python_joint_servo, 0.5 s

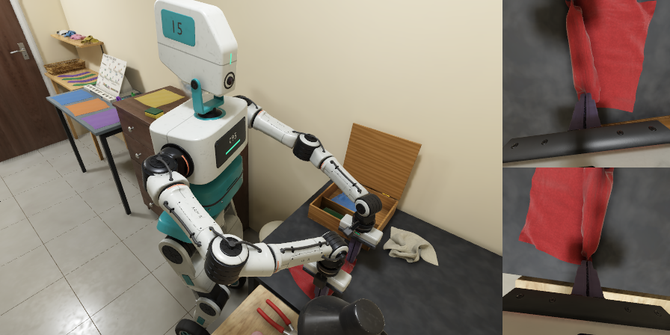R joints 79 28 -98 76 84 -75 -24, 528 -165 22, -1 0 -100, 96 -29 -1, 2. L joints 76 -4 -88 31 80 -79 -71, 594 39 23, -1 0 -100, -95 30 1, 2. Torso joints 374. Base. Camera 543 -704 883, -35 74 -58, 91 42 0
right.servo_j([1.382, 0.495, -1.718, 1.329, 1.468, -1.306, -0.414])
right.gripper.move(0.002)
left.servo_j([1.318, -0.078, -1.544, 0.544, 1.400, -1.387, -1.240])
left.gripper.move(0.002)
torso.move(0.374)
base.move(0.000, 0.000, 0.000)

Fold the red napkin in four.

right.servo_j([1.383, 0.495, -1.719, 1.329, 1.468, -1.308, -0.414])
right.gripper.move(0.000)
left.servo_j([1.318, -0.076, -1.543, 0.545, 1.400, -1.387, -1.240])
left.gripper.move(0.024)
